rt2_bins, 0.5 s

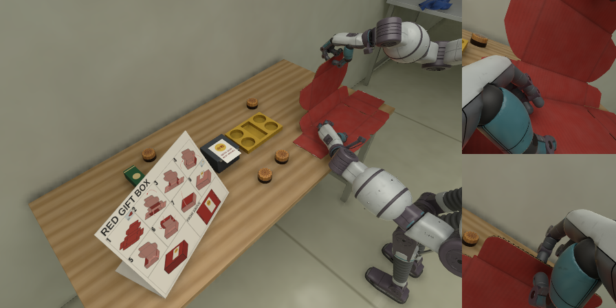R 668 2 1042, 32 0 -95, 95 2 32, 0, tips 24 44 133, 31 74 136, 9 55 86. L 522 92 803, 15 -87 -47, -97 -5 -22, 50, tips 25 -23 153, 30 -93 155, 6 -93 154. Base. Camera 104 1079 1697, 52 -45 -72, -68 -73 -4

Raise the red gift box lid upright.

0 131 128 128 128 128 128 237 128 124 128 125 132 128 128 128 131 128 128 128 128 128 128 136 128 128 128 128 128 128 128 128 128 128 128 128
